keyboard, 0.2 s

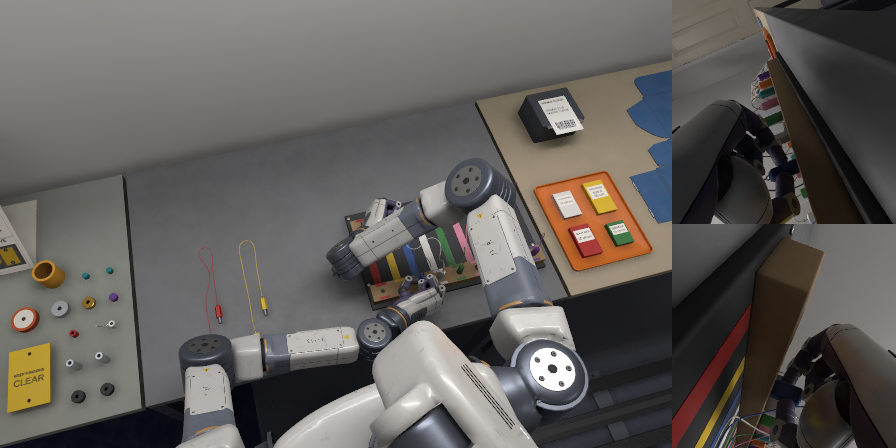R 169 1090 571, 89 39 23, -25 -1 97, 2, tips 15 35 105, 18 59 108, 7 45 63, -10 43 56, -22 42 51. L 200 1086 420, 10 33 94, -100 3 9, 1, tips 17 -35 106, 18 -57 108, 7 -45 62, -10 -43 56, -22 -42 51. Base. Camera 1936, 0 89 45, 100 0 0

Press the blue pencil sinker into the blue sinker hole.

R> d1 s2 x2 L> a1 f3 x1
